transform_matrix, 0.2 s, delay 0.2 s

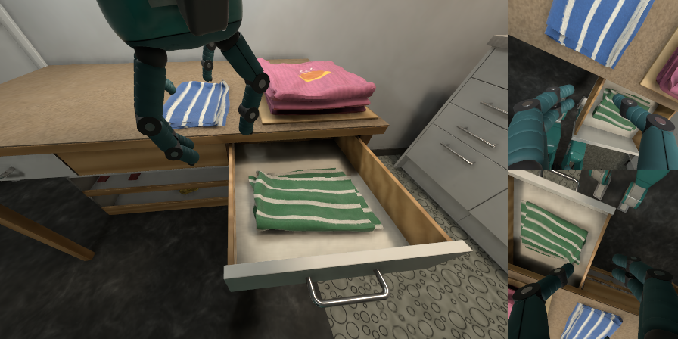R 355 43 932, 5 -8 -100, -48 87 -9, 56, tips 0 -37 145, 12 36 147, -12 36 146. L 535 126 936, 5 -7 -100, 47 -88 9, 56, tips 0 37 145, 12 -35 147, -12 -36 147. Base. Head 0 46. Camera 189 0 1044, 70 0 -72, 0 -100 0
right matrix: -0.874 -0.483 0.048 0.355 -0.485 0.871 -0.078 0.043 -0.004 -0.092 -0.996 0.932; gripper: 0.056; thumb: 0.000 -0.037 0.145; index: 0.012 0.036 0.147; middle: -0.012 0.036 0.146
left matrix: 0.880 0.473 0.050 0.535 0.476 -0.876 -0.075 0.126 0.008 0.090 -0.996 0.936; gripper: 0.056; thumb: 0.000 0.037 0.145; index: 0.012 -0.035 0.147; middle: -0.012 -0.036 0.147
base: 0.000 0.000 0.000
head: 0.000 0.798

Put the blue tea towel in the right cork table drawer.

right matrix: -0.874 -0.483 0.048 0.355 -0.485 0.871 -0.079 0.043 -0.004 -0.092 -0.996 0.932; thumb: 0.000 -0.037 0.146
left matrix: 0.880 0.473 0.050 0.535 0.476 -0.876 -0.076 0.126 0.008 0.090 -0.996 0.936; index: 0.012 -0.036 0.147
base: 0.000 0.068 -0.035
